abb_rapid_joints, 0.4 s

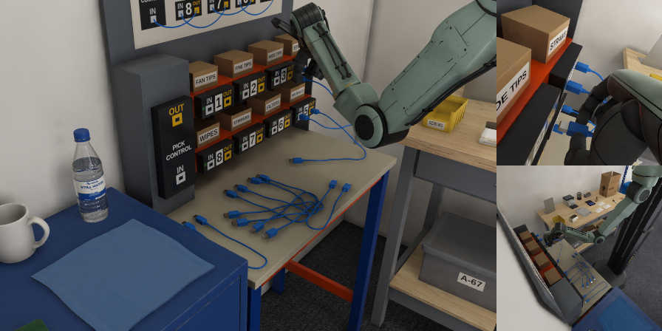R joints 14 30 96 -30 -97 67, 693 -243 251, 30 2 -95, 6 -100 -1, 3, tips 23 40 128, 26 70 131, 8 54 76, -14 52 67. Torso joints 735. Base. Camera -176 830 714, 63 -61 -48, -69 -72 2
MoveAbsJ [13.8,29.6,96.4,-30.2,-96.8,67.2], vmax, fine, tool0;
g_MoveTo 2.7;
Set_thumb [23.1,40.3,128.2];
Set_index [26.3,69.7,131.0];
Set_middle [8.3,54.5,75.7];
Set_ring [-13.6,51.5,67.2];
Set_torso [734.9];
Set_base [0.0,0.0,0.0];

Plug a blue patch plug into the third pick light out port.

MoveAbsJ [13.7,29.6,96.4,-30.2,-96.6,67.2], vmax, fine, tool0;
g_MoveTo 0.0;
Set_thumb [23.8,49.3,124.3];
Set_index [25.5,59.9,126.2];
Set_middle [8.3,54.5,74.7];
Set_ring [-13.6,52.5,66.2];
Set_base [0.1,0.0,0.0];
